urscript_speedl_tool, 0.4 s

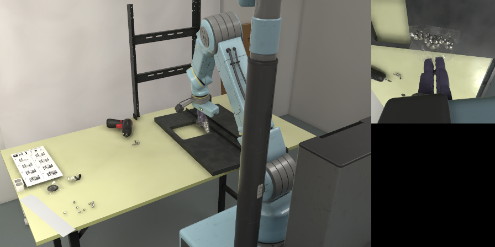R 60 629 1332, 5 97 24, 67 15 -73, 4. Base. Camera 1539, 0 44 90, 100 0 0

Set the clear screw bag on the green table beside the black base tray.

speedl(in_tool([0.231, 0.013, 0.047, 0.04, 0.07, 0.00]), a=5)
rq_move(254)
set_base([0.000, 0.000, 0.000])
